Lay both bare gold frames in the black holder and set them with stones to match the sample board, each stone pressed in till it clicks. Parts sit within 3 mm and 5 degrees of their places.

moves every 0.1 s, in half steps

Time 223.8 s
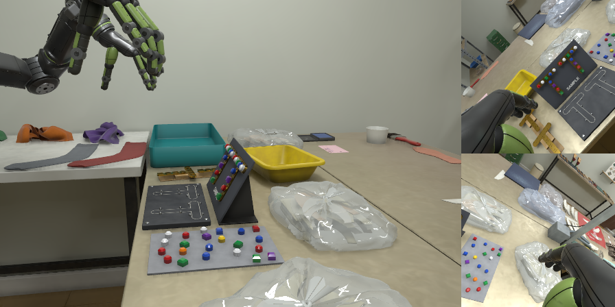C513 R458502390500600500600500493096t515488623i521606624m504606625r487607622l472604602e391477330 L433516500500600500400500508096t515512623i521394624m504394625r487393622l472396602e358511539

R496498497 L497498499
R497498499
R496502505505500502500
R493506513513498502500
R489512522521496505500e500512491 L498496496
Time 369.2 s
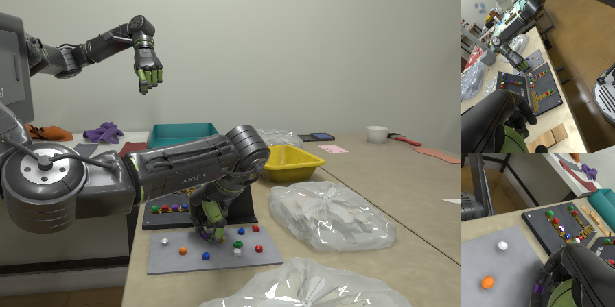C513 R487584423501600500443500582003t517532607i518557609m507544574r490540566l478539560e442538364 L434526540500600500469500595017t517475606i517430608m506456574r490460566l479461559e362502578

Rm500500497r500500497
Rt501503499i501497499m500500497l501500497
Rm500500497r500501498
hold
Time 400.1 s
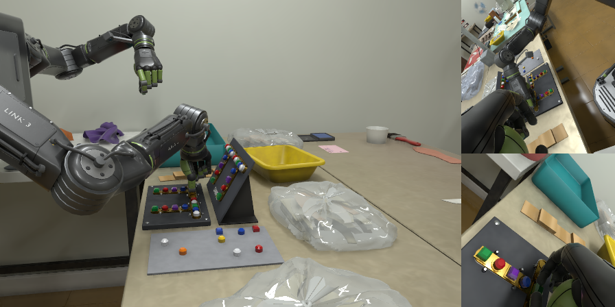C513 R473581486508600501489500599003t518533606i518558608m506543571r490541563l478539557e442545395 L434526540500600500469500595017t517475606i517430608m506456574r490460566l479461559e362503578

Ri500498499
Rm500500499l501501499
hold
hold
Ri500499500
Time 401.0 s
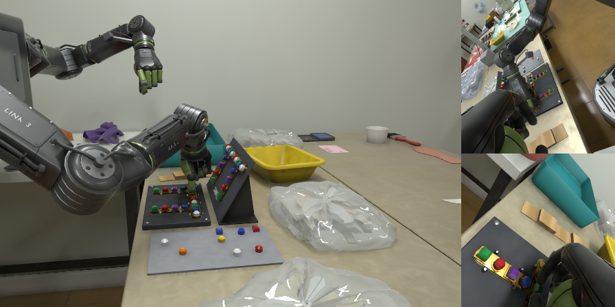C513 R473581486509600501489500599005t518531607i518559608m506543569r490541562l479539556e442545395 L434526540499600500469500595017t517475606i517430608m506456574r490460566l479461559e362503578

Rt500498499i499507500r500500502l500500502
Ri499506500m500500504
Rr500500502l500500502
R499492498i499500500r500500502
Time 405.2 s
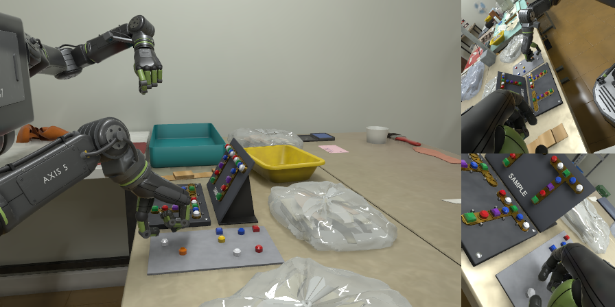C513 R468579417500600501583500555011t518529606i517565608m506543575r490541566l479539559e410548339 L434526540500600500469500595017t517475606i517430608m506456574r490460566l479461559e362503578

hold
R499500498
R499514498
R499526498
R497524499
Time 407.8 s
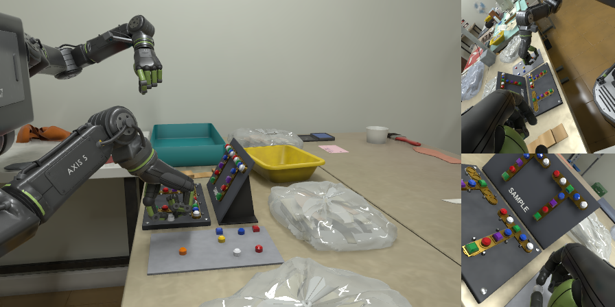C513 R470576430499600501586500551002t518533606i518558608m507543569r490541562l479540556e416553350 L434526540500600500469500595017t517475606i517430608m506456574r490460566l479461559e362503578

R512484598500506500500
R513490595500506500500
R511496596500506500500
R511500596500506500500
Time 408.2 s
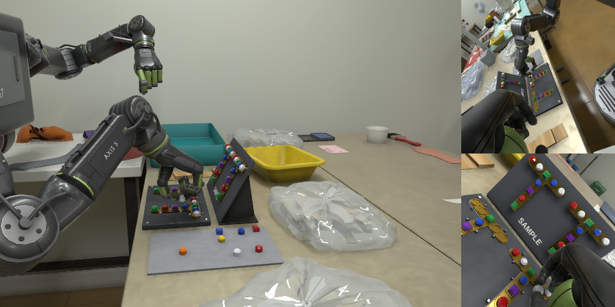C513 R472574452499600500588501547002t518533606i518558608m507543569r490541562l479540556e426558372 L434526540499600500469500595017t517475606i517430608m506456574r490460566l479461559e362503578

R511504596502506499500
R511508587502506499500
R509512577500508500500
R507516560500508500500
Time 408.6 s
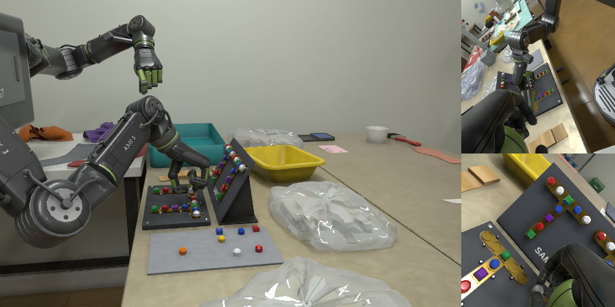C513 R475577470498600500590502543002t518533606i518558608m507543569r490541562l479540556e430558390 L434526540499600500469500595017t517475606i517430608m506456574r490460566l479461559e362503578

R503516539501506497500e503496535
R500510521501504497500
R499504507502502499500
hold
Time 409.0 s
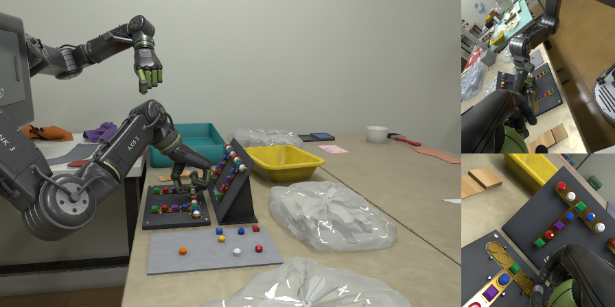C513 R475579475499600500592501540002t518533606i518558608m507543569r490541562l479540556e430557396 L434526540500600500469500595017t517475606i517430608m506456574r490460566l479461559e362503578

hold
hold
R499506498
R497512499
hold
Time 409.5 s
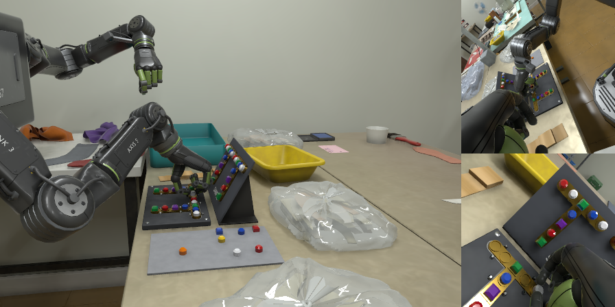C513 R475581475499600501592501540002t518533606i518558608m507543569r490541562l479540556e429558395 L434526540499600500469500595017t517475606i517430608m506456574r490460566l479461559e362503578

R498500496
hold
R499500498
R499500498t500500501
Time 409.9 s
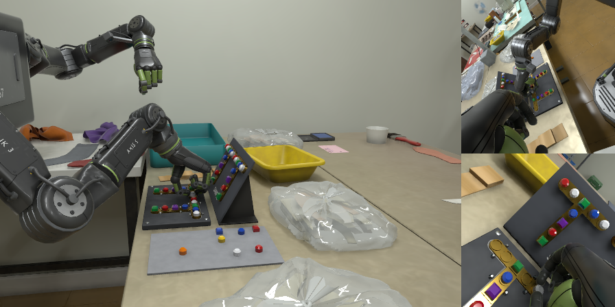C513 R475581475499600501592500540002t518533606i518558608m507543569r490541562l479540556e429558395 L434526540499600500468500595017t517475606i517430608m506456574r490460566l479461559e362503578

Rt500500501i500499500
R499502498t500499500i500501500
Rt500497499i500504500
R499498498t500494500i499506500
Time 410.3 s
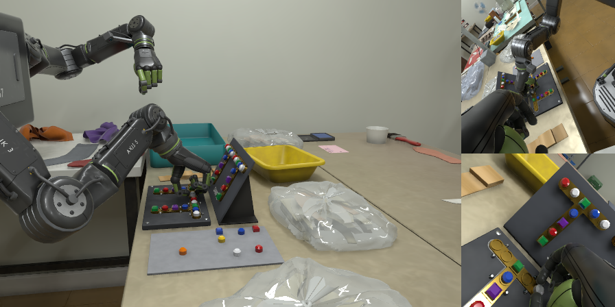C513 R475581475499600501592500540005t518531606i518560608m506543569r490541562l479540556e429558395 L434526540500600500469500595017t517475606i517430608m506456574r490460566l479461559e362503578

R499488498t500494500i499508500m500500502r500500502l500500501
R498478496t500498501i499505500m500500504l500500502
R491480491i500502500
R485488485m500500503r500500502l500500502
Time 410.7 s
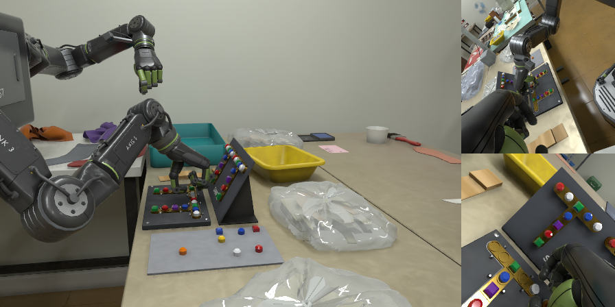C513 R474578474499600501592500540012t518528607i517566608m506543573r491540564l478540558e430558395 L434526540499600500469500595017t517475606i517430608m506456574r490460566l479461559e362503578

R485498485t500501500i500499500
R489504488r500500502
R492512493l501499501
R495520496
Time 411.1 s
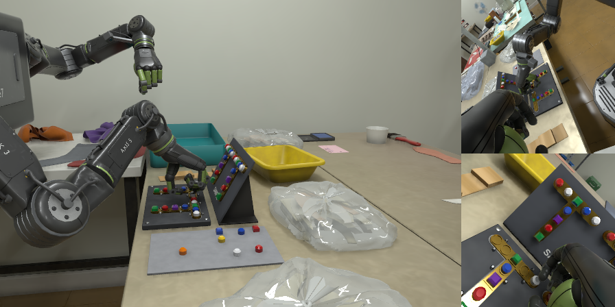C513 R472579472500600501592499540011t518528607i518565607m507543574r491540566l479540559e428559393 L434526540500600500469500595017t517475606i517430608m506456574r490460566l479461559e362503578

R495528496
R495532496
R493530495
Ri499502506
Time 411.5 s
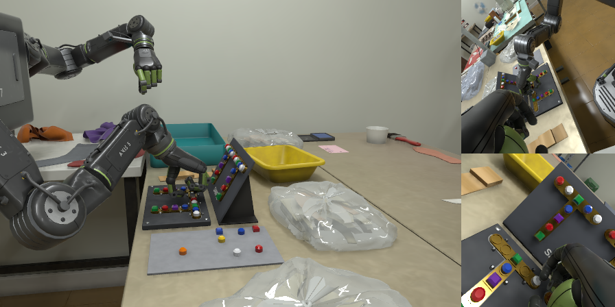C513 R473580472501600503592498540010t518529607i518564603m507543574r491540566l479539559e427560392 L434526540500600500469500595017t517475606i517430608m506456574r490460566l479461559e362503578

hold
Ri499503508
R493522495
R493498495i498504509
R489474492496502505500
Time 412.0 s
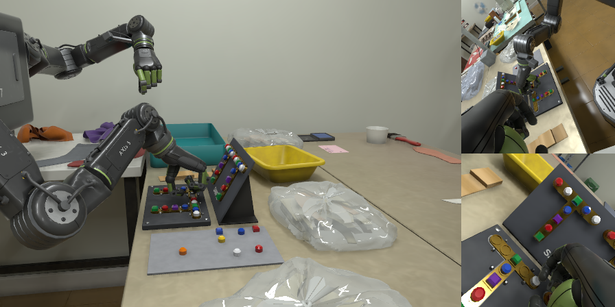C513 R472579472501600502592499540010t518529607i518565608m507543574r491540566l479539559e428559392 L434526540500600500468500595017t517475606i517430608m506456574r490460566l479461559e362503578

R481472481497516504500i499504505
R472478465498530501500i500501500
R476488438498538501500i501498496
R492492413500538500500i501497496e484510461
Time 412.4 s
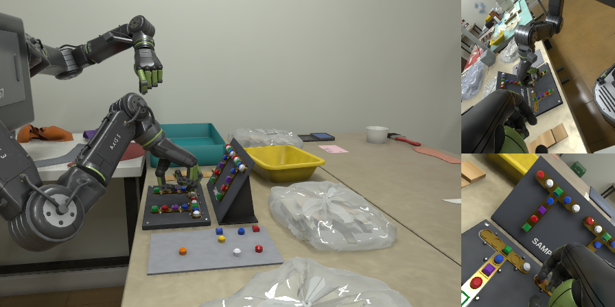C513 R468575465499600501597500522012t518528607i517567611m507543574r491540566l479539559e425561392 L434526540499600500469500595017t517475606i517430608m506456574r490460566l479461559e362503578

R521496400500538500500e490504448
R546502396498538501500i500499499e496498450
R564506404498538501500i500500499e503494460
R575508412498538501500
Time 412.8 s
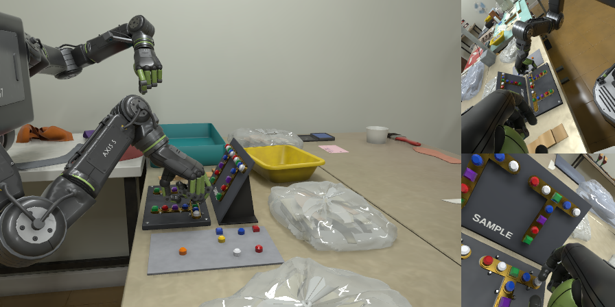C513 R477575444499600501600501494011t518529607i518565608m507543574r491540566l479539559e424561381 L434526539500600500469500595017t517475606i517430608m506456574r490460566l479461559e362502578

R585508425500538500500
R590510436499540498500
R584510453499540498500
R570508469499538498500
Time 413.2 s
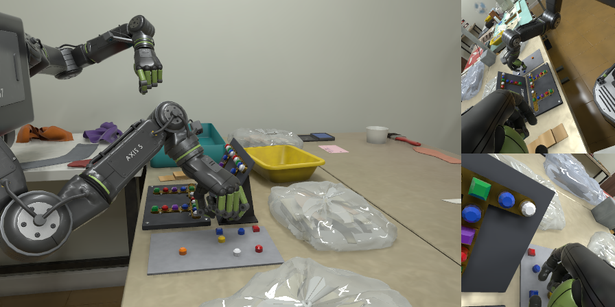C513 R495578430499600501594501465011t518529607i518566608m507543574r491540566l479539559e428558381 L434526540500600500468500595017t517475606i517430608m506456574r490460566l479461559e362502578

R552504483499538498500
R535502493499536498500
R517500498499522498500
hold
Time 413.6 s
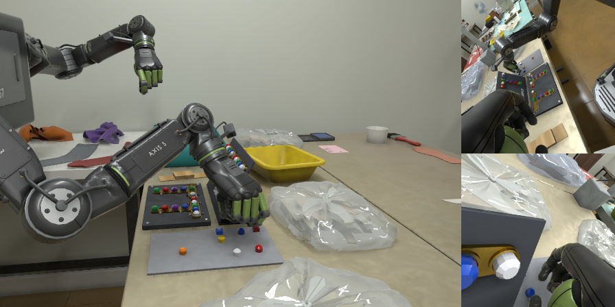C513 R504579428499600501583501444011t518529607i518566608m507543574r491540566l479539559e432556388 L434526540499600500469500595017t517475606i517430608m506456574r490460566l479461559e362502578

R499498498
hold
R499502498
R497514499
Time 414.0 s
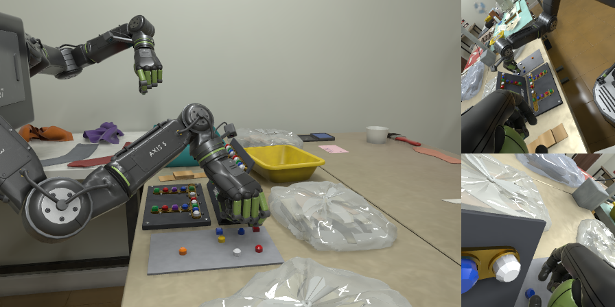C513 R504579428500600501583500444011t518529607i518566608m507543574r491540566l479539559e432556388 L434526540499600500469500595017t517475606i517430608m506456574r490460566l479461559e362502578

R496526500
R496524500
R497514499
R499506498
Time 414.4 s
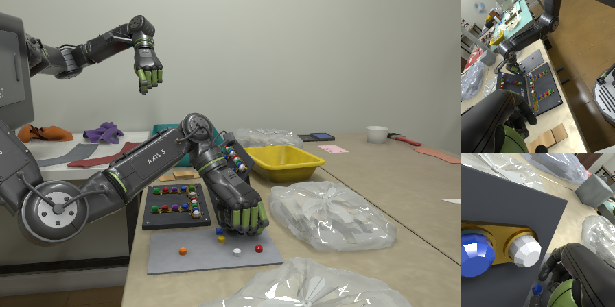C513 R503584428500600501583500444011t518529607i518566608m507543574r491540566l479539559e431557388 L434526540499600500469500595017t517475606i517430608m506456574r490460566l479461559e362502578

Re504496495
hold
hold
Rt500505500i500495501
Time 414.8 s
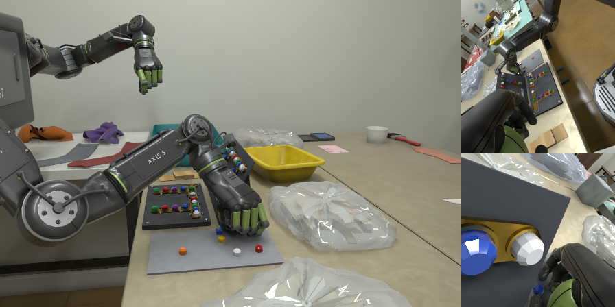C513 R503584428500600500583500444011t518529607i518565607m507543574r491540566l479539559e431557388 L434526540500600500469500595017t517475606i517430608m506456574r490460566l479461559e362502578

hold
Ri501495500
Ri501494500
Rt500501500i501495500
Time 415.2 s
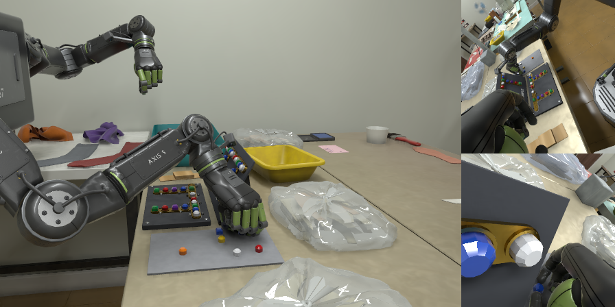C513 R504584428500600501583500444003t518533607i518560608m507543574r491540566l479539559e431557388 L434526540499600500469500595017t517475606i517430608m506456574r490460566l479461559e362502578

Rt500497499i500499499
Rt500499499i500499499m500500498r499500498l500500499
Rm500500497r499500497l500500498
R499496498t500502499i500498499m500500497r500500497l500500498
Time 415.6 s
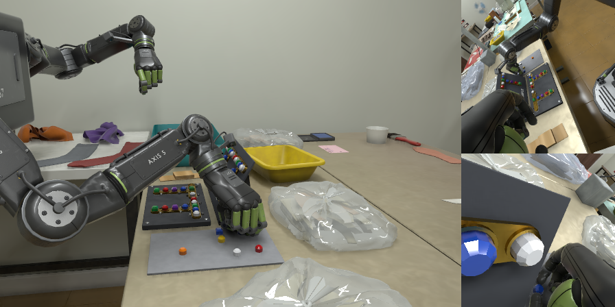C513 R503584428500600501583500444004t517532606i518559608m507543572r490540564l479539558e431557388 L434526540499600500469500595017t517475606i517430608m506456574r490460566l479461559e362502578

R499484498m500500497r500501498l500500498
R496470500r500501498
R480470506t500501500
R464476517
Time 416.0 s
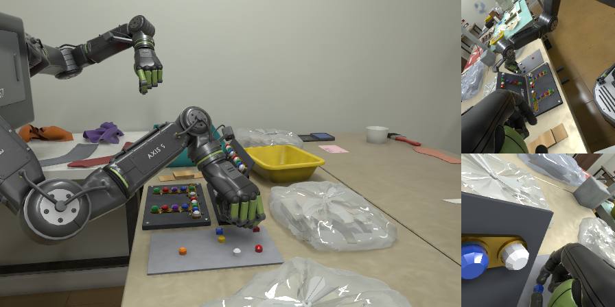C513 R502580429500600501583500444003t518533606i518558607m507543570r490541562l479539556e432556388 L434526540499600500469500595017t517475606i517430608m506456574r490460566l479461559e362502578

R446478534l500500499
R436478550501498502500
R436480562501488502500
R440484566500478500500
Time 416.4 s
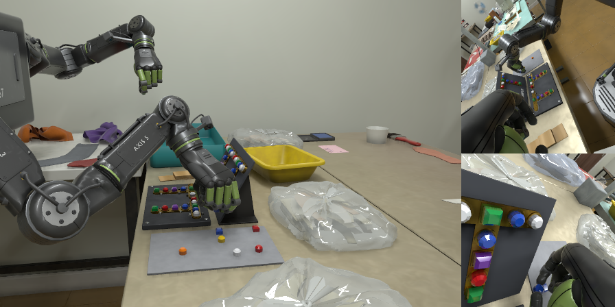C513 R489576439500600501585501447003t518533606i518558607m507543570r490541562l478539556e429559393 L434526540499600500469500595017t517475606i517430608m506456574r490460566l479461559e362502578

R446490572500472500500e494504526
R449492575500470500500e496500530
R453494577500470500500e496498534
R458498582501470502500
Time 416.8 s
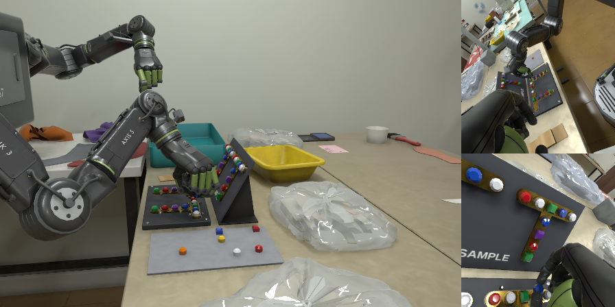C513 R478574455500600501594500467003t518533606i518558607m507543570r490541562l478539556e427559399 L434526540499600500469500595017t517475606i517430608m506456574r490460566l479461559e362502578

R466504584501470502500e507490535
R474508582502470499500e527476524
R487512573502472499500e537466514
R499516562503472501500e537464510
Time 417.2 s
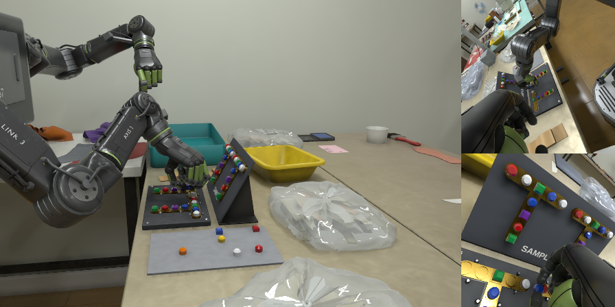C513 R473576473500600500599500488003t518533606i518558607m507543569r490541562l478539556e431555405 L434526540500600500469500595017t517475606i517430608m506456574r490460566l479461559e362502578

R507516542501470502500e528476501
R508512523501472502500e515488494
R507504510502484499500
R503500501
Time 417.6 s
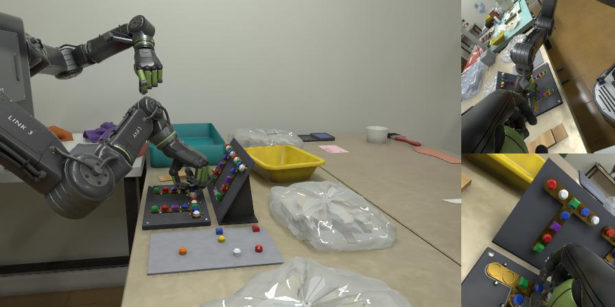C513 R474579480499600500600501506003t518533606i518558607m507543569r490541562l478539556e435551405 L434526540499600500469500595017t517475606i517430608m506456574r490460566l479461559e362502578

hold
hold
R499504498
R498512496
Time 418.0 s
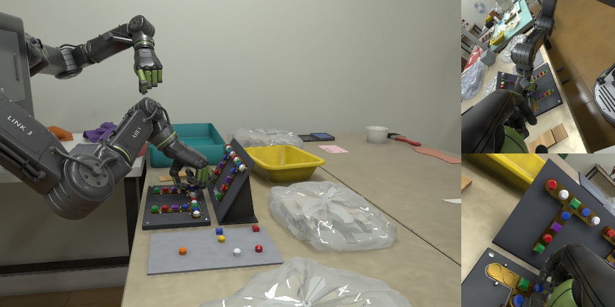C513 R474580480500600501600500506003t518533606i518558607m507543569r490541562l478539556e435552404 L434526540499600500469500595017t517475606i517430608m506456574r490460566l479461559e362502578

hold
hold
hold
R499500498i500499500
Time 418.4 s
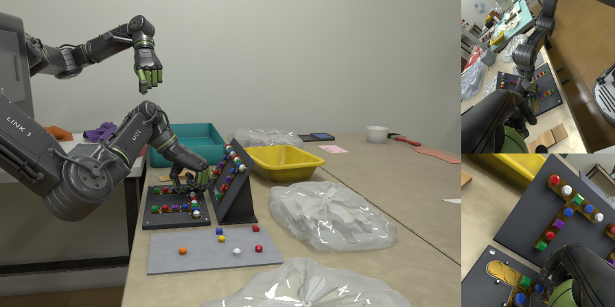C513 R474581480500600501600500506003t518533606i518559607m507543569r490541562l478539556e435552404 L434526540499600500468500595017t517475606i517430608m506456574r490460566l479461559e362502578

R499502498i500499500
Rt500497501i500502500
R499498498t500495500i500505500
R499488498t500495501i499505500
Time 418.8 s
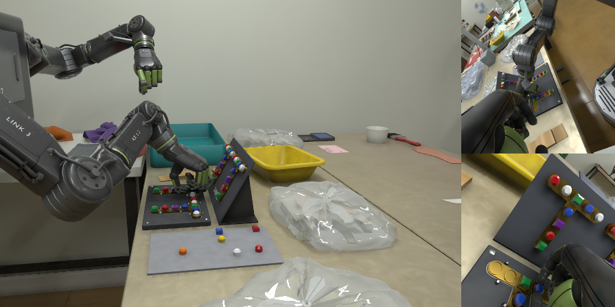C513 R474581480500600501600500506006t518531606i518561607m507543569r490541562l478539556e435552404 L434526540500600500469500595017t517475606i517430608m506456574r490460566l479461559e362502578

R496478497t500497500i499504500m500500501
R488478495m500500502r500500502l500500502
R480488493m500500503
R480498493i500501500m500500503r500500502
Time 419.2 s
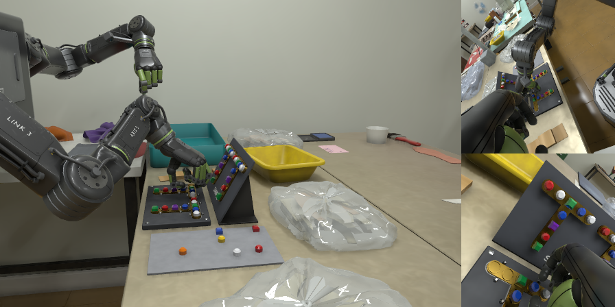C513 R472578479500600501600500506011t518528606i518565607m507543571r490541563l478539557e435552404 L434526540500600500469500595017t517475606i517430608m506456574r490460566l479461559e362502578

R485504492r500500502l501500502
R491512496m500500502
R496520497
R496526497i500500501r500499501l500500501
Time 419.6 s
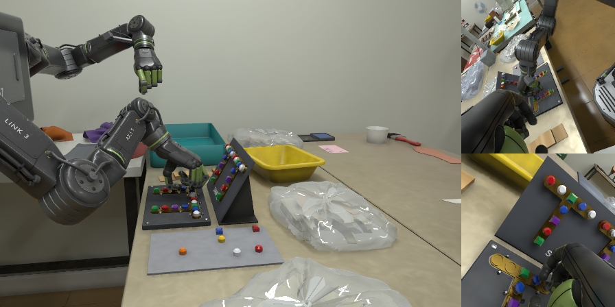C513 R471579479501600501600499506011t518528606i518565605m507543574r490541565l479539559e433553403 L434526540500600500469500595017t517475606i517430608m506456574r490460566l479461559e362502578

R494530497499498503500i500501503
R494528497i499501504
Ri499502506
R492526498i499502507
Ri499503508
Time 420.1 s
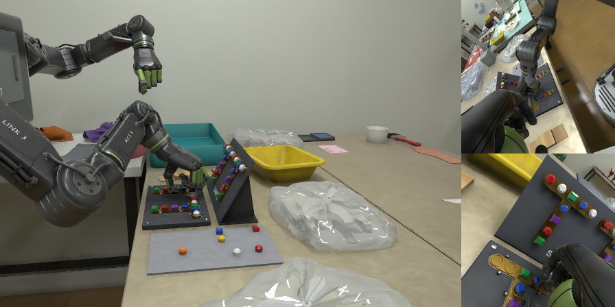C513 R471580479502600502600498506010t518528606i518564603m507543574r490540566l479539560e433554402 L434525539500600500469500595017t517475606i517430608m506456574r490460566l479461559e362502578

R492522498i498504508
R492498498i498505508
R492474493497500506500i498505508e512488505
R490472473497504504500i499504506
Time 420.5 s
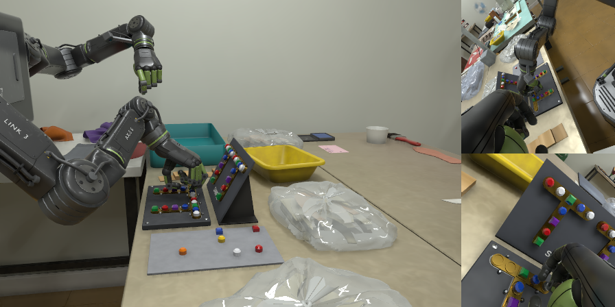C513 R470577479500600501600500507012t518528606i517567611m507543574r490540566l479539560e434553403 L434526540500600500468500595017t517475606i517430608m506456574r490460566l479461559e362502578

R489478449498508501500i500500499
R494488421500508500500i501497496
R505492404500508500500i501497495
R520496389500510500500t500501500e497502411
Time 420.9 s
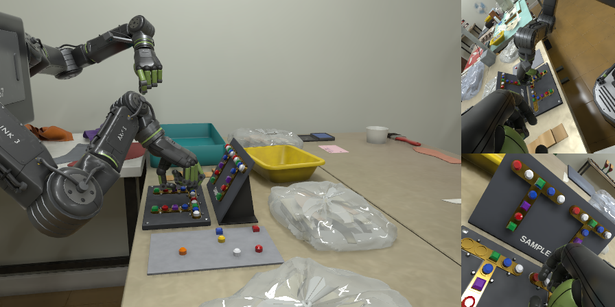C513 R469575464500600501600500501012t518528606i517566609m507543574r490540566l479539560e433555391 L434526540500600500469500595017t517475606i517430608m506456574r490460566l479461559e362502578

R531498384500510500500e495496403
R539500383500508500500e490490401
R545502385498508501500e487486407
R550504387498508501500e485482413
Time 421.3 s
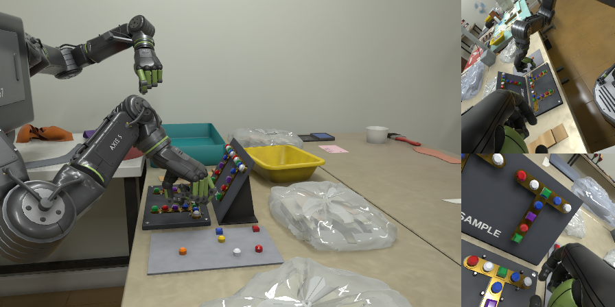C513 R478575439500600501600500494011t518529606i517565608m507543574r490540566l479539560e431553370 L434526540500600500468500595017t517475606i517430608m506456574r490460566l479461559e362502578

R555506391500510500500e483478418
R561508394500510500500
R563508402500508500500
R561508419500508500500
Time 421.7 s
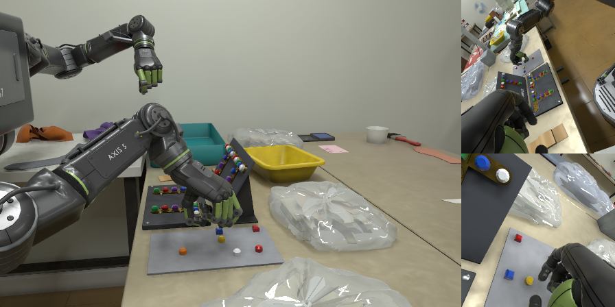C513 R491577417499600501599501487011t518529606i517565608m507543574r490540566l479539560e428548355 L434526540500600500468500595017t517475606i517430608m506456574r490460566l479461559e362502578

R554508439500510500500
R543506461501510497500
R531504477501508497500
R516502487499506498500
